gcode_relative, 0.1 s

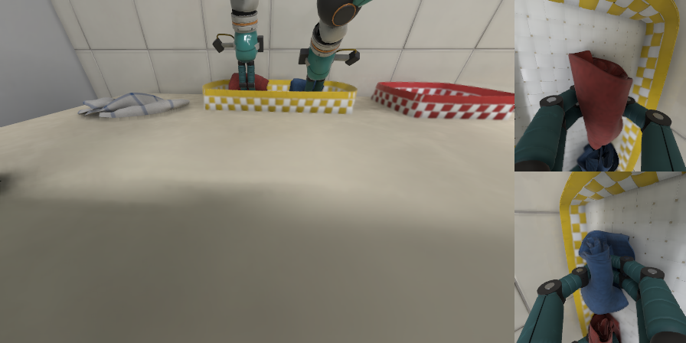R 746 -82 817, 74 0 -67, -67 -1 -74, 12, tips 0 -14 145, 12 16 146, -12 15 146. L 744 91 811, 34 0 -94, 94 0 34, 16, tips 0 22 144, 12 -11 146, -12 -11 146. Base. Head 6 34. Camera 180 9 898, 82 9 -56, 11 -99 0

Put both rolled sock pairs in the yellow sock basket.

T1 G91 G1 X-1.2 Y-0.1 Z-0.2 A-0.2 B1.5 C0.0 S0.5
T2 G91 G1 X0.8 Y0.1 Z1.1 A0.0 B0.0 C0.0 S1.3
